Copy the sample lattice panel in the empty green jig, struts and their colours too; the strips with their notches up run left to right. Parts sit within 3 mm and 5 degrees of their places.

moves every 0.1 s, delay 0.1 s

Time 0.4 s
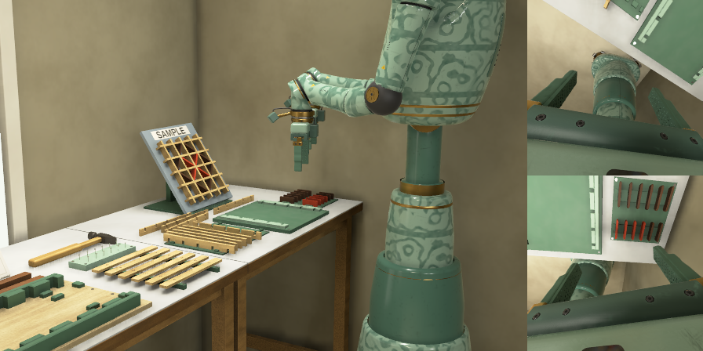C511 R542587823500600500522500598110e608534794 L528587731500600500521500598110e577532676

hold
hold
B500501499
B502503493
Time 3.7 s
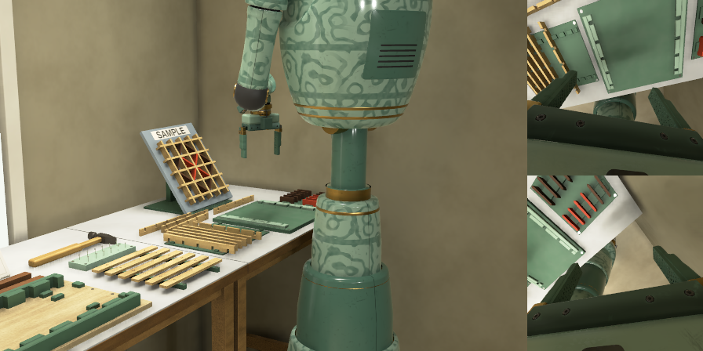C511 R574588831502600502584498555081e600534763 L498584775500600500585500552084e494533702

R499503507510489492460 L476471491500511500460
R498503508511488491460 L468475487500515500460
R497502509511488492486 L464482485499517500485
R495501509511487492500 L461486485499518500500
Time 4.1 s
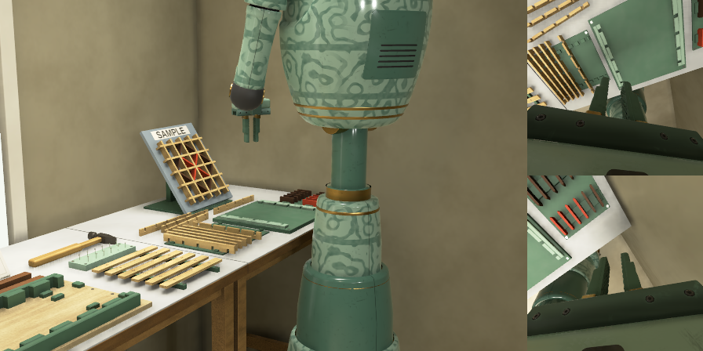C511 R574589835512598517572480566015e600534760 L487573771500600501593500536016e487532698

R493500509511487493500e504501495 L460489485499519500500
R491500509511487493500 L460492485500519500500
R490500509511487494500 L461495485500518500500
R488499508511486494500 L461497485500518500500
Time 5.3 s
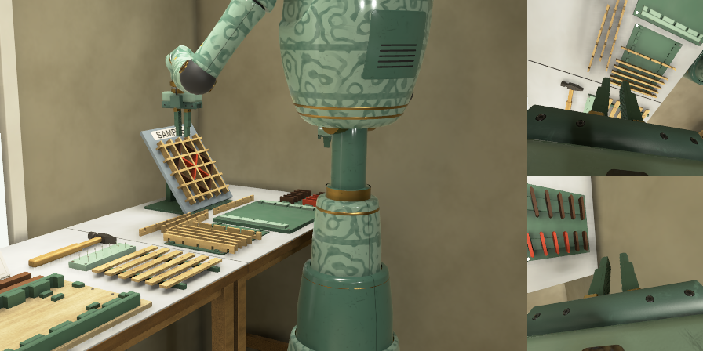C511 R554587845506573568515432572016e601535756 L439568752500600500591500459016e460520683

R473496502509484497500 L497500499
R472497502509484498500
R472497501509484498500
R470496499509484498500
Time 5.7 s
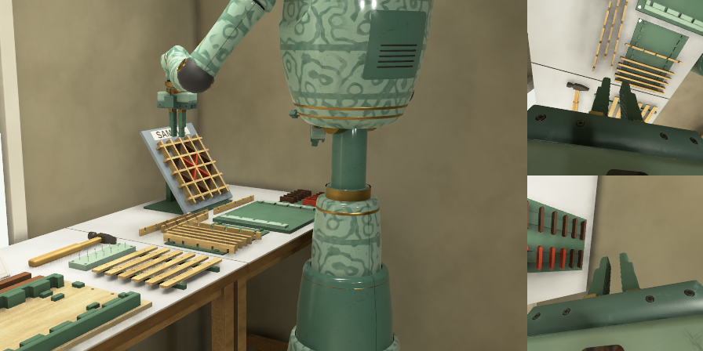C511 R542586846492563577496423563016e601535758 L437568752499600500590501456016e459520682

R470496498508484498500
R469497497508483499500
R469497496508483499500
R469497494508483499500
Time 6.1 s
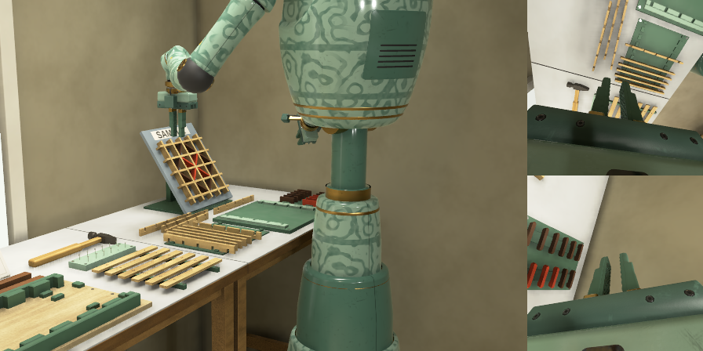C511 R528585845474554580479416549016e599534761 L437568752499600500590501456016e459520682

R470497493507484499500 L500499500
R476498494506487500500e499498509
R483498496504490500500
R492499498502494500500
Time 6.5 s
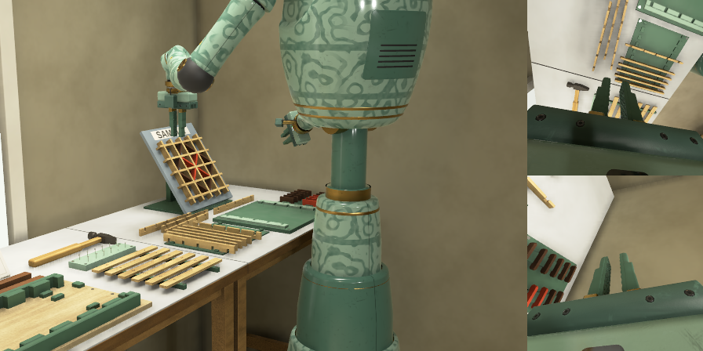C511 R517584842458546578469412535016e598533764 L437568752499600500590501456016e459519682

R497499499
hold
hold
hold
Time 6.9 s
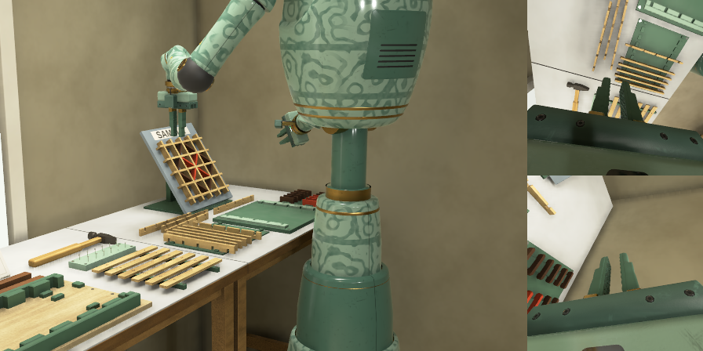C511 R515584842455545577468411533016e599533764 L437568752499600500590501456016e459520682

R499498501501499499500
R496494502504496498500
R490488504508491496500e499499503
R485483505513486493500e499499504
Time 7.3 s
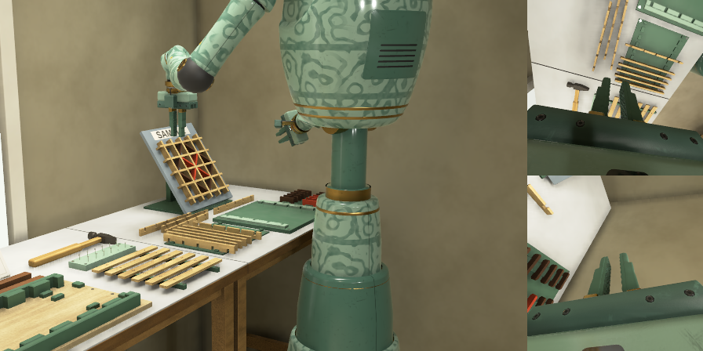C511 R513581843451542577463411526016e598533765 L437568752499600500590501456016e459519682

R480477504518482491500e499499507
R476473503522478489500e500498509
R472469501527474486500e499497511
R471468497531471484500e499497512
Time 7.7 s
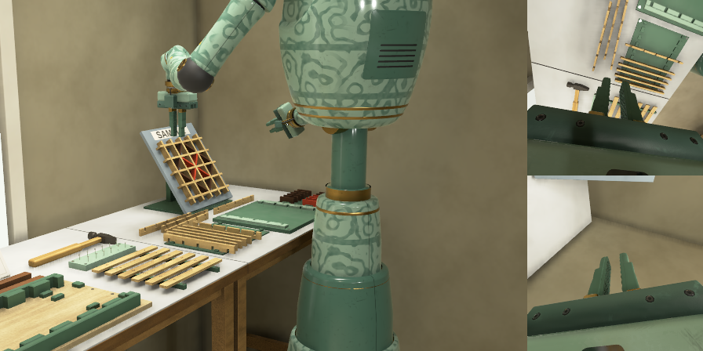C511 R503570844433528569447417482016e598532769 L437568752499600500590501456016e459519682

R469468491536469482500
R471470485540467481500
R474475480544464479500
R479482476548463478500
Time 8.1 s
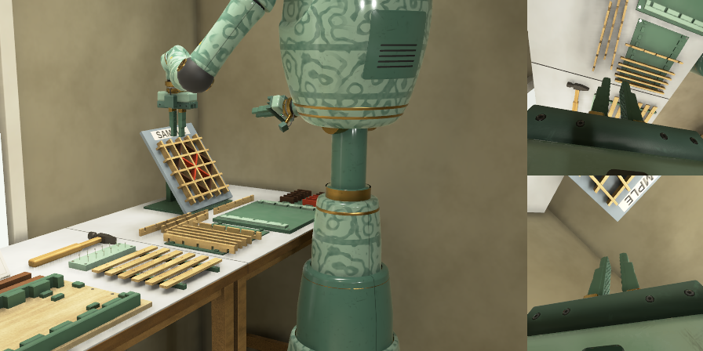C511 R490558838411517543454464419016e598530776 L437568752499600500590501456016e459520682

R485489473551462478500e498494516
R493497473552460478500e499493518
R502507475551459478500e499491519
R512514480551459478500e499490519
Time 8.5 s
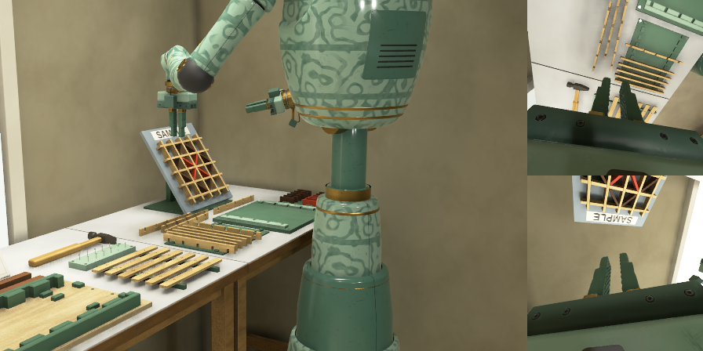C511 R487557827405530504510543410016e597527783 L437568752499600500590501456016e459520682

R522519487550458478500e499490519
R531522495546457478500e499490519
R539523504543456477500e498490519
R544521512539458477500e498489517
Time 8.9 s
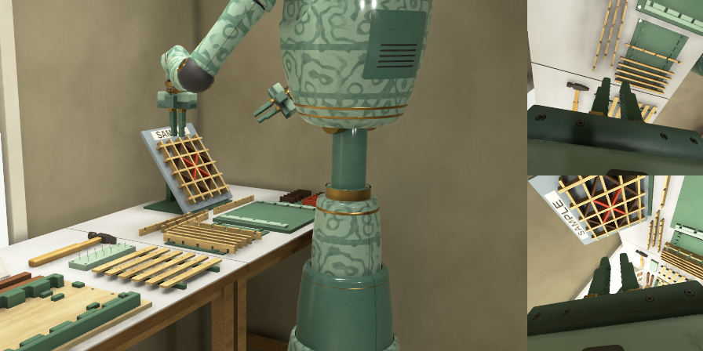C511 R499566824426564482567572482016e597523790 L437568752499600500590501456016e459520682

R548517518535459477500e499489516
R550512523530461477500e499489515
R550507526524465478500e498490513
R547502528520468478500e498490512
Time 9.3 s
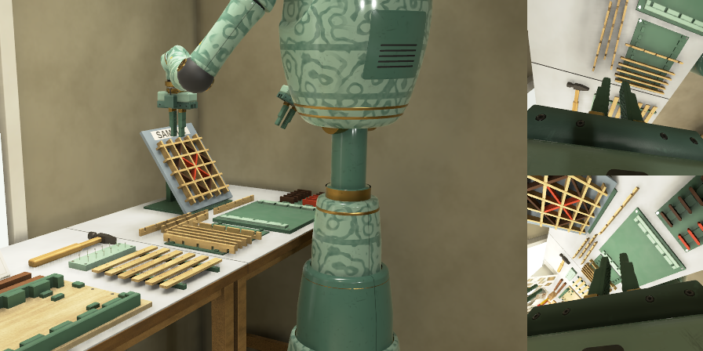C511 R520572834462591485575540553016e597519796 L437568752499600500590501456016e459519682

R543498527516472480500e499492511
R538495524513477482500e499494508
R532493520510481484500e499494506
R525493515507486487500e499495505
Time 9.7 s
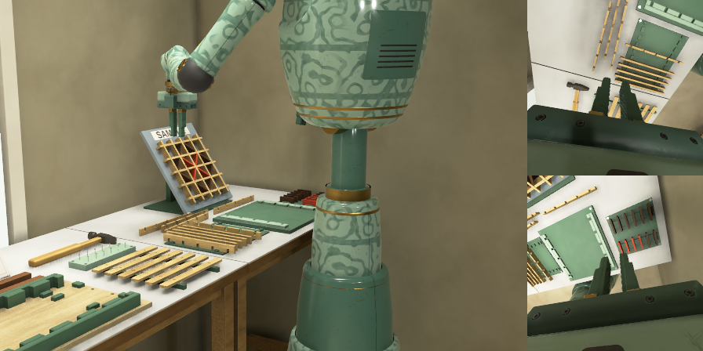C511 R535570843488599495559511580016e597517799 L437568752499600500590501456016e459520682

R517495511504491491500e499497504
R509497507502495495500e499498502
R504498502501498498500
hold
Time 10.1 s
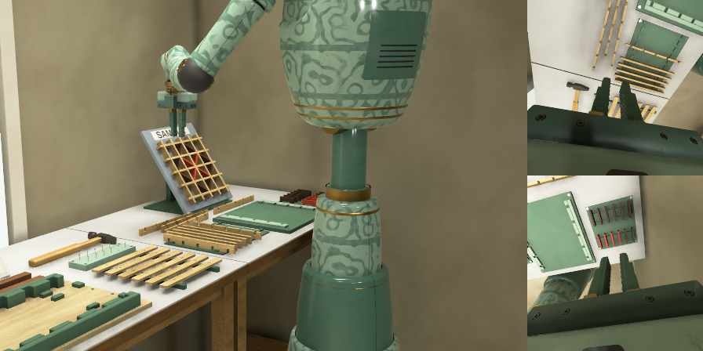C511 R541569847500600500549500587016e597515801 L437568752499600500590501456016e459520682

hold
hold
R500501500
R500503500 L500503500e496500499
R500507500e500507500 L500508500e492500497
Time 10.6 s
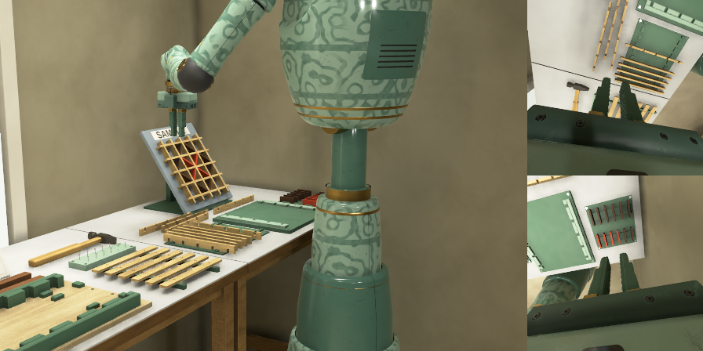C511 R541569847500600500549500587016e597516801 L437568752499600500590501456016e459520682

R500512499e500513500 L501512499e490504497
R500516499e500517500 L500516499e490509497
R500521500e500521500 L500521500e491512497
R500524500e500522500 L500524500e492514498
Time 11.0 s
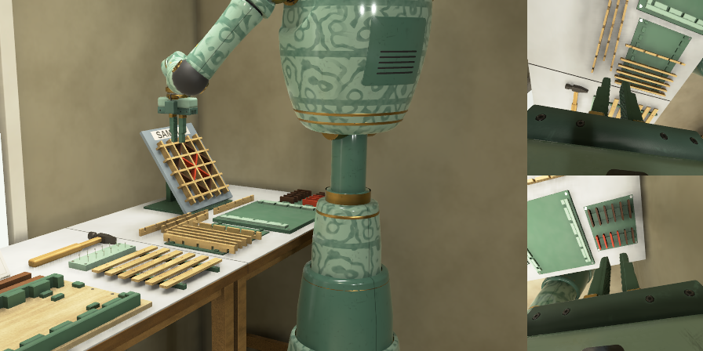C511 R541575847500600500549500587016e597523801 L437574752499600500590501456016e455523681

R500525500e500522500 L500525499e493515498
R501524500e500522500 L500523499500500499500e494516498
R501521500e500522500 L501521499e494516499
R500520500e500522500 L501520499e495516499
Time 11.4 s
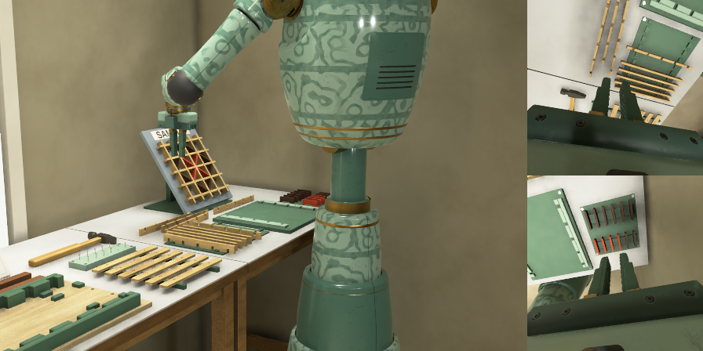C511 R541586847500600500549500587016e597532801 L437585752500600500590500456016e452530680

R500521500e500521501 L500521500e495517499
R500520500e501521501 L500520500e495517500
R500520500e501521501 L500520500e495516500
R500520499e500522500 L500520500e495516500
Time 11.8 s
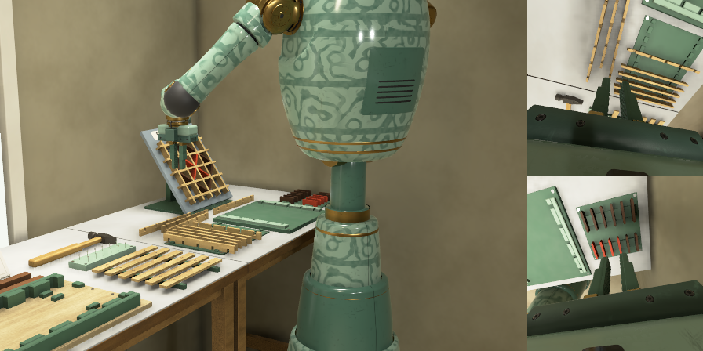C511 R541595847500600500549500587016e597542801 L437594752500600500590500456016e450537680

R500520499e500522500 L500521499e496517500
R500519500e500521501 L500519499e496517499
R501520500e501521501 L500520500e496516500
R501520500e501521501 L501520500e495516500
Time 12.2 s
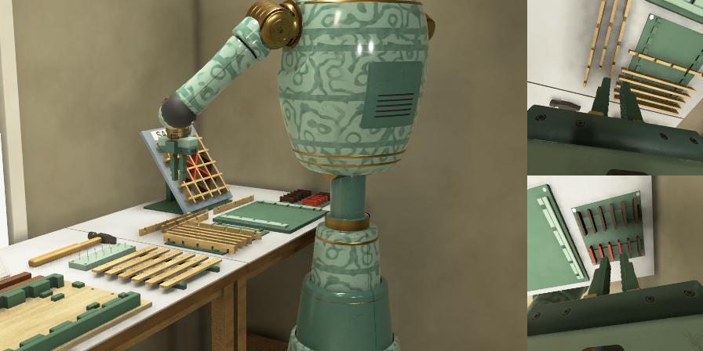C511 R541604847500600500549500587016e598551801 L437603752500600500590501456016e448544680

R500520500e500521501 L501519500e495516500
R500518500e500521501 L500518500e495516500
R500518499e501521501 L500518499e495516500
R500520499e501521502 L500520499e496516500
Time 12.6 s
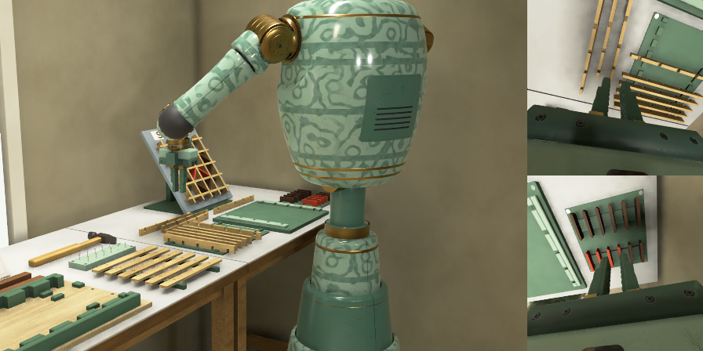C511 R541612847500600500549500587016e598560801 L437612752500600500590500456016e446551680

R500520500e501521502 L500520500e495516500
R500520500e501522502 L500520500e495516501
R500519500e501522502 L500519500e494515500
R500519499e501523502 L501519499e494515500
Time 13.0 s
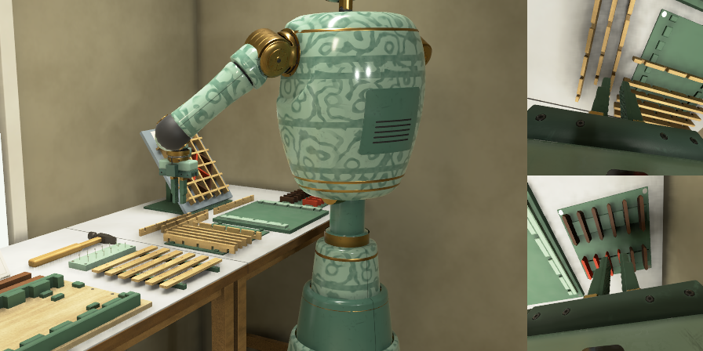C511 R541621847500600500549500587016e599570802 L437621752500600500590500456016e444558680

R500517500e501522502 L500516499e493514500
R501513500e502521503 L500513500e492512500
R501508500e502514503 L501509500e493507501
Re502505502 L500503500e495500501
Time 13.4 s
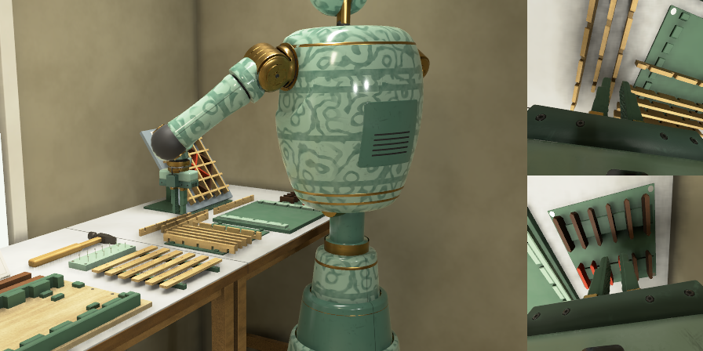C511 R541628847500600500549500587016e599578803 L437627752500600500590501456016e441563680

hold
R500501499
hold
hold
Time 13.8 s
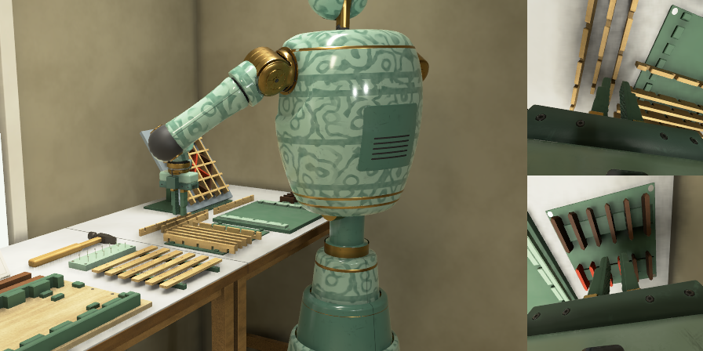C511 R541628847500600500549500587016e599578804 L437628752500600500590501456016e440562680

R509499503501500499500 L501506502
R519499507502500498500 L502511503500501501500
R530500512504501498500 L502513503
R536502515505501497500 L501514501
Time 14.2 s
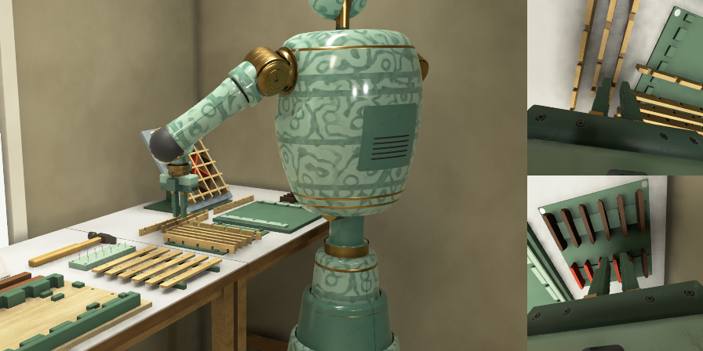C511 R547628850502600502549497587016e605578804 L438631753499600500590501456016e442565681

R531506512504501497500 L501514500
R521509508503500498500 L500513499
R510507503 L500510499
L500506500500500500484
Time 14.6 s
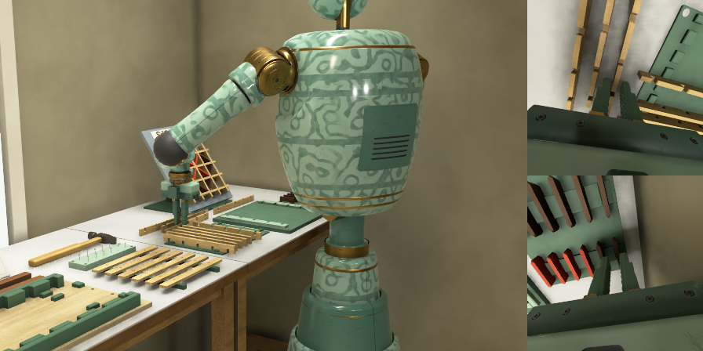C511 R558631854505600508549491586016e612579803 L438637753499600500590501456016e443567682

L500503500
R500500500 L500501500
hold
L500499500
L500493500
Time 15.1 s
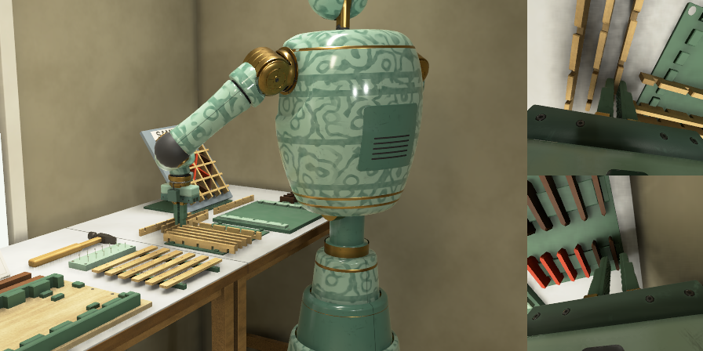C511 R558631854505600508549491586016e612579803 L438638753499600500590501456006e444567682

L501485500
L505476501
L511471503
L526476508
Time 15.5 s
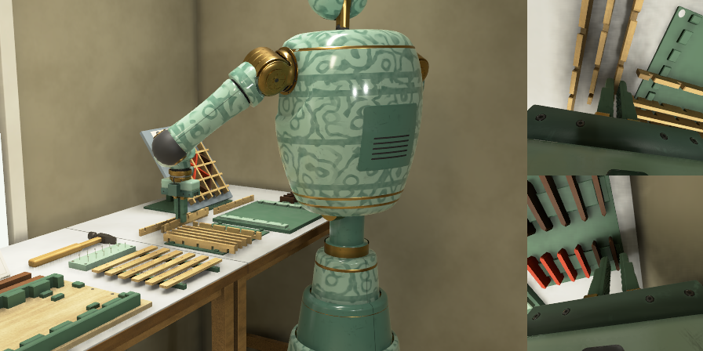C511 R558631854505600508549491586016e611579803 L439630753499600501590501456006e441564681

L541485513500501500500
L549493516
L550497516500501499500
L550499516500501499500
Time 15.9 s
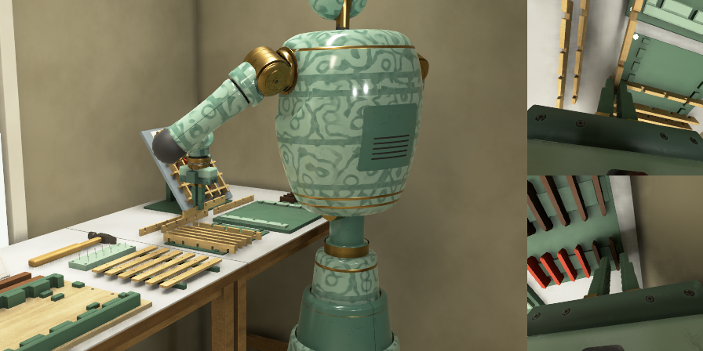C511 R558631854505600508549491586016e611579803 L457625759498600501589502455006e443568689

L550500515500502500500e517518527
L550500515e520518527
L550499515500501499500e520515529
L550499516500501499500e521513531
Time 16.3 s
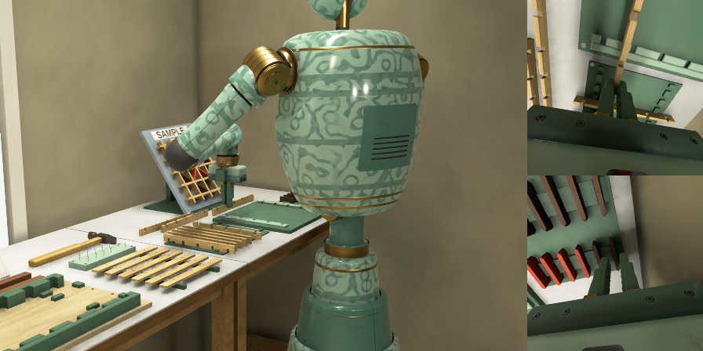C511 R558631854505600508549491586016e611579803 L478625766499600500588501453006e451575701

L549500515e524512531
L550500515500501500500e526511531
L550500515e529510530
L546504514500501500500
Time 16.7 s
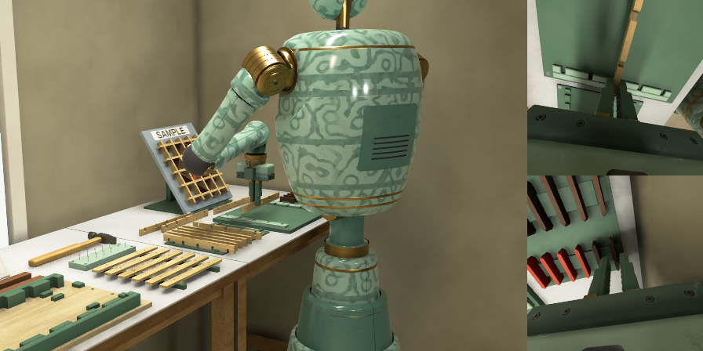C511 R558631854505600508549491586016e611579803 L500625773499600500588501452006e463580714

L541509513
L525515508501501499500
L510517502
L502512500
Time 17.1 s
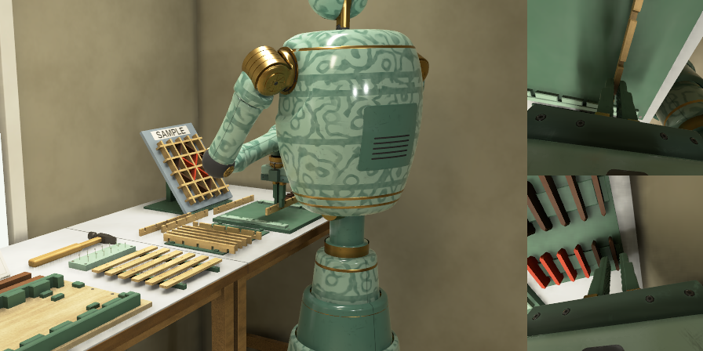C511 R558631854505600508549491586016e611578803 L514630778499600500587500451006e472583720

hold
hold
hold
L498500498498500502500
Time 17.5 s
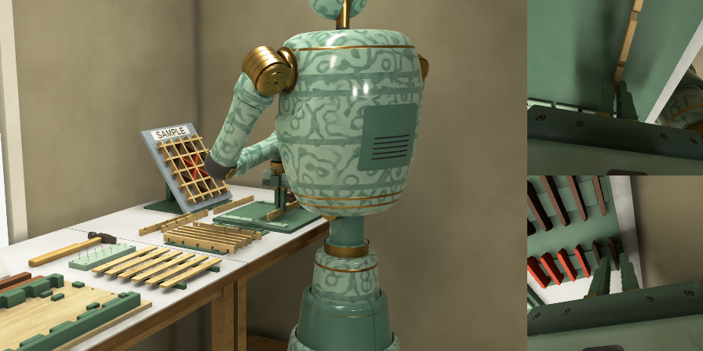C511 R558631854505600508549491586016e611578803 L515632778500600500587500451006e472583719

L498501497497500503500
L500503499
L501504501
L501504501501500499500
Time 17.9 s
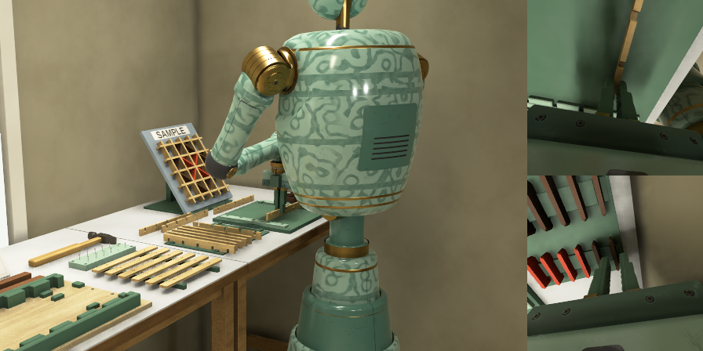C511 R558631854505600508549491586016e611578803 L514633777497600498587501451006e473583720

L500505500502500499500
L500505499502500499500
L500504499
hold
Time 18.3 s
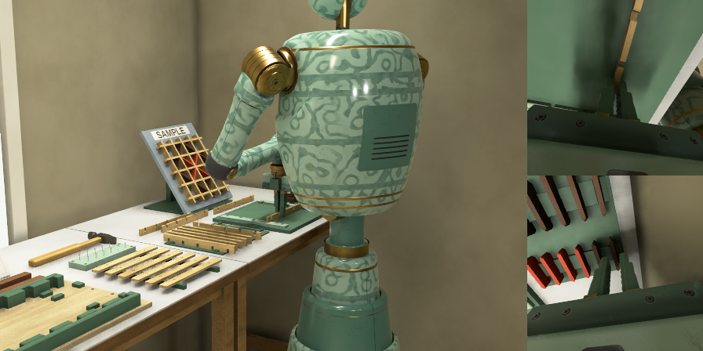C511 R558631854505600508549491586016e611578803 L514635777499600500587501451006e473584718

hold
L500500500500500500510
L500498500500500500506
L500493499
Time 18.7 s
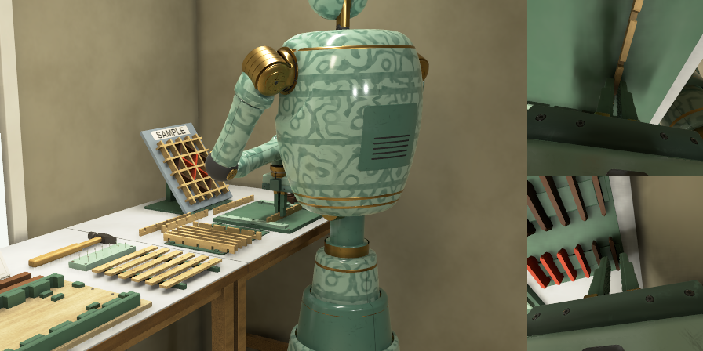C511 R558631854505600508549491586016e611578803 L514635777499600500587501451016e473584718

L499487500
L496481504
L490479509500500500503
L479486520
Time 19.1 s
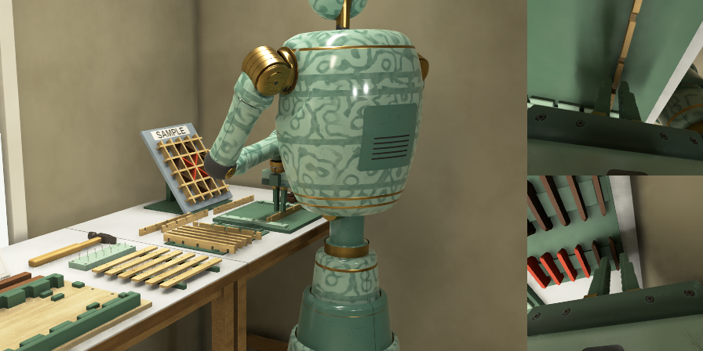C511 R558631854505600508549491586016e611578803 L514630778499600500587501451012e471582720

L468496530500501500500e495491513
L464500535e497490515
L464500535500501500500e497489517
L463499536e498487519
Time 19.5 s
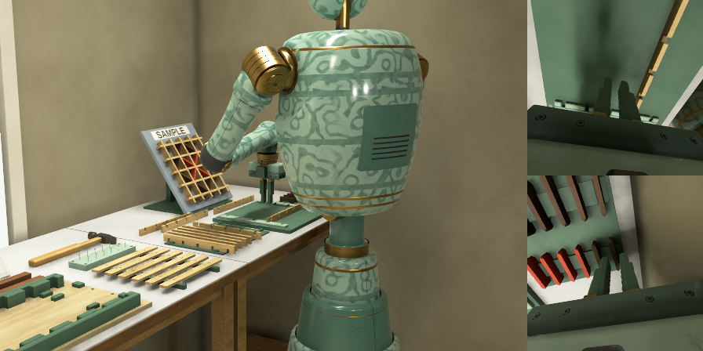C511 R558631854505600508549491586016e611579803 L500627791499600500586501450015e468577727

L463499536
L462500536501501501500
L462501536
L464503535
